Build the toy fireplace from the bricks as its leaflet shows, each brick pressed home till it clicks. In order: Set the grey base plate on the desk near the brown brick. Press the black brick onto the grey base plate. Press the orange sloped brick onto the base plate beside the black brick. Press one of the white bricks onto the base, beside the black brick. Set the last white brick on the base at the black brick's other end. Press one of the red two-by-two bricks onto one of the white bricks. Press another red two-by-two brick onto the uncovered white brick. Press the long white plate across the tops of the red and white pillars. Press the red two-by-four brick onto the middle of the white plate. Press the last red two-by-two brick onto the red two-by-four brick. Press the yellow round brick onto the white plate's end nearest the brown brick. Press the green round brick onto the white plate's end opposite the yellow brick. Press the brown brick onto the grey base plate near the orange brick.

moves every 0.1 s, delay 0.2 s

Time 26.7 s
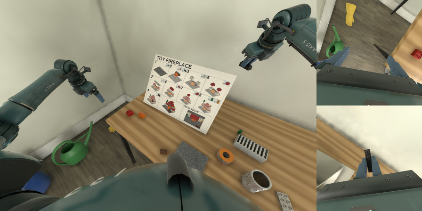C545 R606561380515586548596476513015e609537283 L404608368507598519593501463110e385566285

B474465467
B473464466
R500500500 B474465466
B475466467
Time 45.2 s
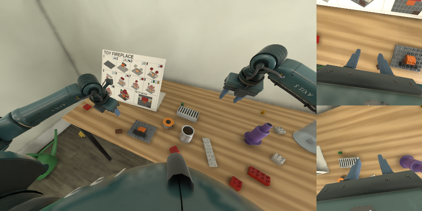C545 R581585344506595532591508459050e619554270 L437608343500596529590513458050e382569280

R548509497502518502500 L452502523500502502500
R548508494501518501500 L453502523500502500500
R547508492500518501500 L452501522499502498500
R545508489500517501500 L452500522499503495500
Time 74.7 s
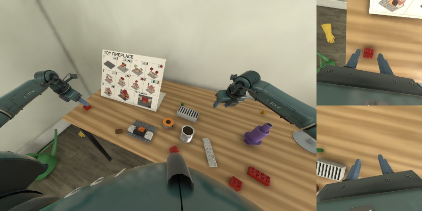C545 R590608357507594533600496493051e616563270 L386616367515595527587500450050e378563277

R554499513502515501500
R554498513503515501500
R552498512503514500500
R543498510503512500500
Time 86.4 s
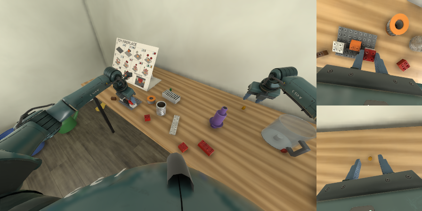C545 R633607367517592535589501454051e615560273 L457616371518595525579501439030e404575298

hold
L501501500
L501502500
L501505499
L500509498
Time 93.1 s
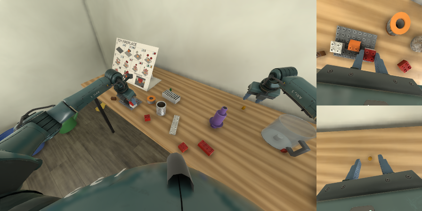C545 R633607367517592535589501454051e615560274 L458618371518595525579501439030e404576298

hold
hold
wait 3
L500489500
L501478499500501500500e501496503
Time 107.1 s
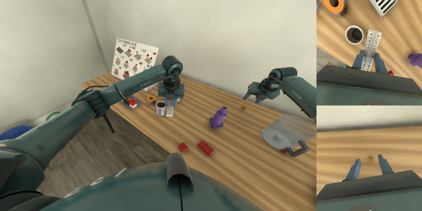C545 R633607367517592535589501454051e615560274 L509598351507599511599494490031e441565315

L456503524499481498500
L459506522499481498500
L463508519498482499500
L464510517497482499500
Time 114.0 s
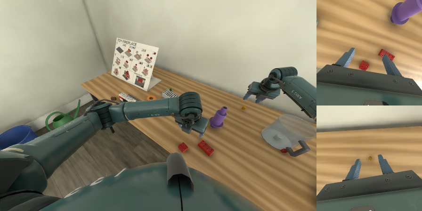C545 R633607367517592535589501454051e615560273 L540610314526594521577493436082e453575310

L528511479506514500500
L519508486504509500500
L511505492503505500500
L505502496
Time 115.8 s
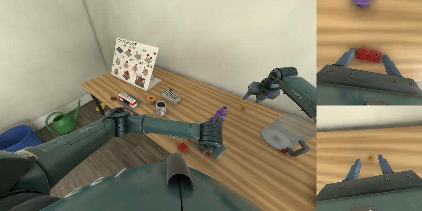C545 R633607367517592535589501454051e615560273 L553623304531592524561500421082e463579305

L500500500500500500460
L500500500500500500460
L500500500500500500490
L500500500500500500490
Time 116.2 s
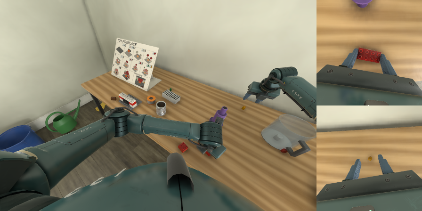C545 R633607367517592535589501454051e615560273 L553623304531592524561500421063e463579305

L500500500500500500490
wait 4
L500492500
L497483501
L481478507499499500500
L464479514498498501500
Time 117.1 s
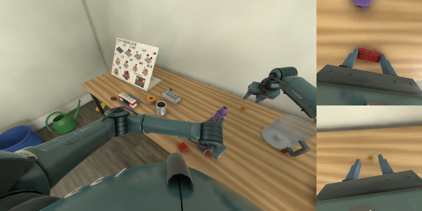C545 R633607367517592535589501454051e615560273 L553620304531592524561500421062e463577306

L454480519498497502500
L452482519498497502500
L451485519499497503500
L451488519499497503500
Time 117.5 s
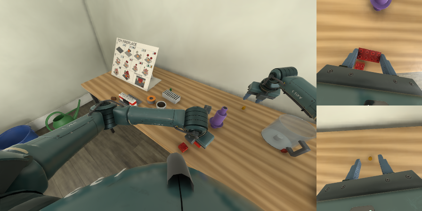C545 R633607367517592535589501455051e615560273 L536612311528593523564499423062e448574311

L450490519500496504500
L450492519500496504500
L450493521501496504500
L451495523501497504500
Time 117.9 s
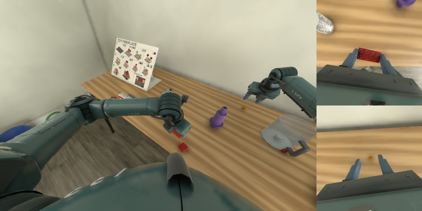C545 R633607367517592535589501454051e615560273 L517607317524594524567502426062e434571312

L453495526501497504500
L454495528501496504500
L456494532502496503500
L459495534502496502500
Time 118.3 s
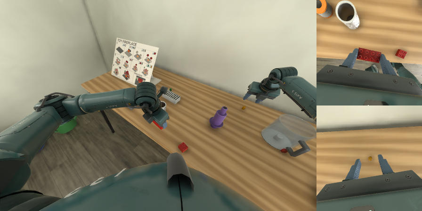C545 R633607367517592535589501454051e615560273 L497605327517595526570506429062e416567309

L461495537502496501500
L463495539502497501500
L464495541502497500500
L467497542502497498500
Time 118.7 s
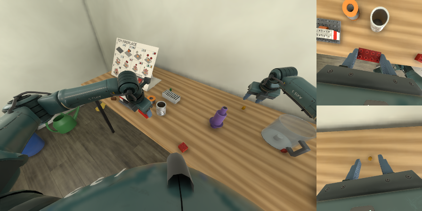C545 R633607367517592535589501454051e615560273 L479603342513595529574510433062e403562304

L467500543501497497500
L466503542501497496500
L466506542501497495500
L468508540500498495500
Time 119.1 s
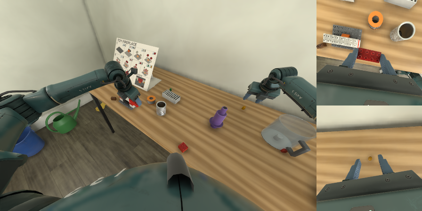C545 R633607367517592535589501454051e615560273 L463602361516594531577508437062e395559299

L472510536500498495500
L478510529500498496500
L485508519500499497500
L491505511
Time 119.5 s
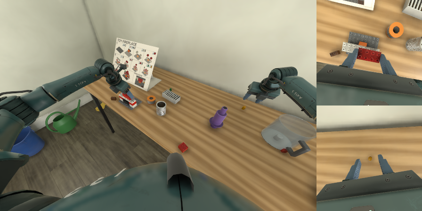C545 R633607367517592535589501454051e615560273 L451606376521593531580502439062e395560299

L496504505
L499505502
L500504500
hold
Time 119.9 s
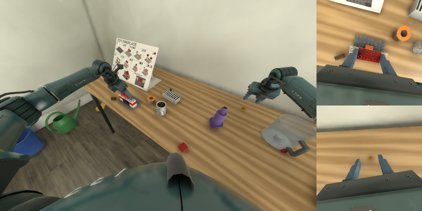C545 R633607367517592535589501454051e615560273 L448608379523592531580501439062e396561299

hold
L500501500
L500502500
L501506499
L501509498
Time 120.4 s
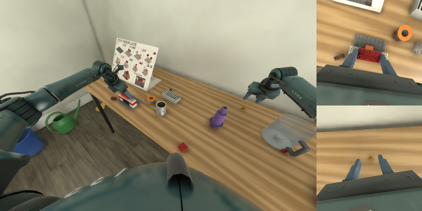C545 R633607367517592535589501454051e615560273 L448609379522592531580501440062e396561299

L501512499
L500516499499500500500
L500516499
L500511500
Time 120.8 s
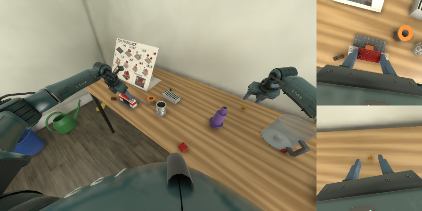C545 R633607368517592535589501454051e615560274 L448610380523592532580501440063e396562299

L500507500
L500503499
hold
L500502500
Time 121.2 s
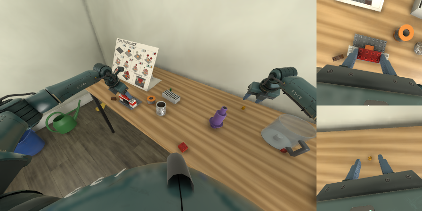C545 R633607367517592535589501454051e615560274 L448611379523592532580501440062e396562299

hold
hold
L500501499499500500520
L500500499
hold
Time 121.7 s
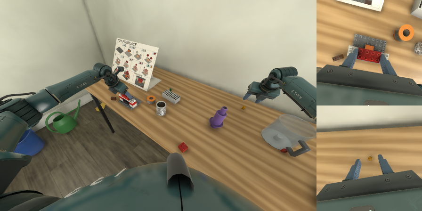C545 R633607367517592535589501454051e615560274 L448611379523592532580501440063e396562299

hold
hold
hold
hold
L500489500
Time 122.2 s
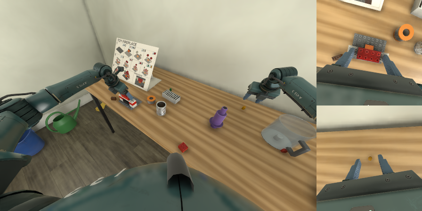C545 R633607367517592535589501454051e615560273 L448611379523592531580501440082e396562299

L502479498500500501500
L514474487501501504500
L527478474501502507500
L535482466500503507500
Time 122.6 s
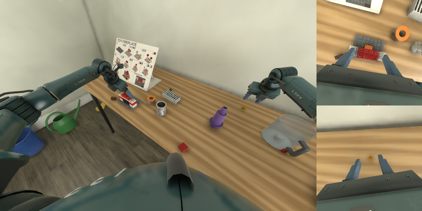C545 R633607367517592535589501454051e615560273 L450604377521593532579503439082e395560299

L537487464500503507500
L538493463500504506500
L539499462500504504500
L538504463499504502500
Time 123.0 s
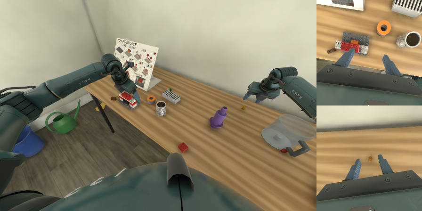C545 R633607367517592535589501454051e615560274 L466598362513594532576511436082e399558302

L538508463498504501500
L537509463498504501500
L538510462498505500500
L538510463498505498500
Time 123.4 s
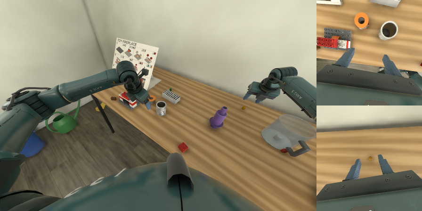C545 R633607367517592535589501454051e615560273 L480600349512595530572512432082e404560305

L538509463498505497500
L538509463498505497500
L538509463497505497500
L538510463497505497500
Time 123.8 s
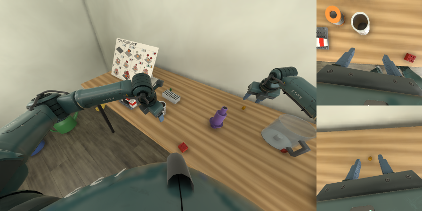C545 R633607367517592535589501454051e615560274 L498604332517595526567508426082e416566309

L537512463497505497500
L537514463497505498500
L536515465498505498500
L533516468499504498500
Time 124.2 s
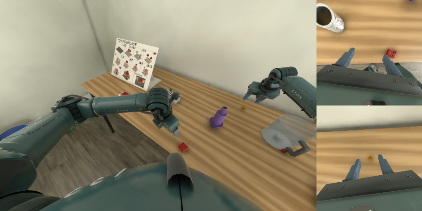C545 R633607367517592535589501454051e615560273 L512608318522595522562503422082e425570310

L528515473499504499500
L520511481
L511506489499501500500
L504503495
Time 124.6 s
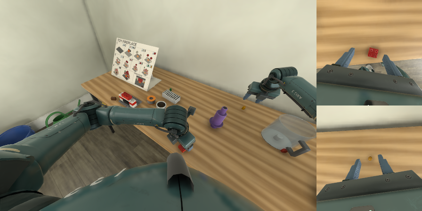C545 R633607367517592535589501454051e615560274 L526615305525595518557501418082e440577310

L501501499
hold
hold
hold
L500505501500501500467
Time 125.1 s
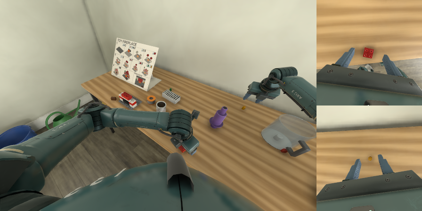C545 R633607367517592535589501454051e615560273 L527616304525595518557500418082e442577309

L500511501
L500515500
L499515500
L500513500
L500510500
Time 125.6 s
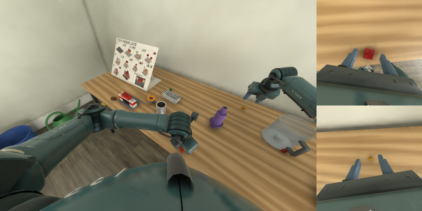C545 R633607367517592535589501454051e615560273 L527619304525595517557500418060e441579308

hold
L500502500
hold
hold
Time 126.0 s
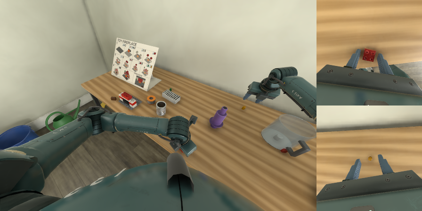C545 R633607367517592535589501454051e615560273 L527624304525595517557500418049e440580307

L500499500500500500460
L500499500500500500460
L500500500500500500460
L500500500500500500463
hold
